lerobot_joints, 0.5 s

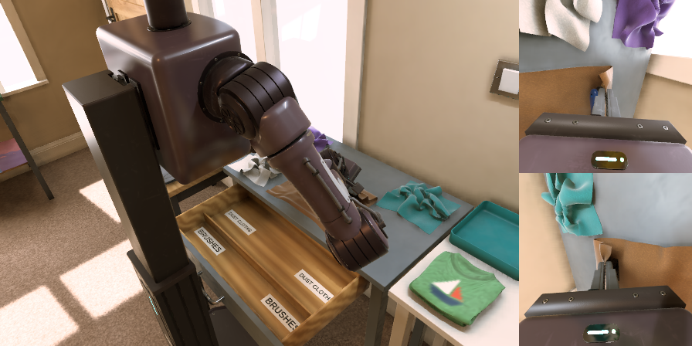R joints 14 36 -61 103 11 -61 -33, 481 -108 857, 61 0 -79, -79 0 -61, 3. L joints 10 29 -56 100 17 -60 -44, 489 91 855, 61 0 -79, 79 0 61, 3. Torso joints 846. Base. Camera -245 -682 1613, 45 67 -59, 78 -61 -10
{"right_j1.pos": 13.8, "right_j2.pos": 35.9, "right_j3.pos": -60.5, "right_j4.pos": 102.8, "right_j5.pos": 10.6, "right_j6.pos": -60.7, "right_j7.pos": -32.7, "right_grip.pos": 2, "left_j1.pos": 10.2, "left_j2.pos": 29.4, "left_j3.pos": -56.2, "left_j4.pos": 100.0, "left_j5.pos": 16.7, "left_j6.pos": -60.1, "left_j7.pos": -43.8, "left_grip.pos": 3, "t1.pos": 846.5, "forward.pos": 0.0, "left.pos": 0.0, "turn_left.pos": 0.0}

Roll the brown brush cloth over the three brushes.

{"right_j1.pos": 15.8, "right_j2.pos": 37.6, "right_j3.pos": -68.0, "right_j4.pos": 102.5, "right_j5.pos": 20.2, "right_j6.pos": -58.6, "right_j7.pos": -34.7, "right_grip.pos": 3, "left_j1.pos": 11.4, "left_j2.pos": 31.2, "left_j3.pos": -62.0, "left_j4.pos": 100.0, "left_j5.pos": 24.1, "left_j6.pos": -58.0, "left_j7.pos": -44.9, "left_grip.pos": 3, "t1.pos": 846.5, "forward.pos": -0.1, "left.pos": 0.0, "turn_left.pos": 0.0}
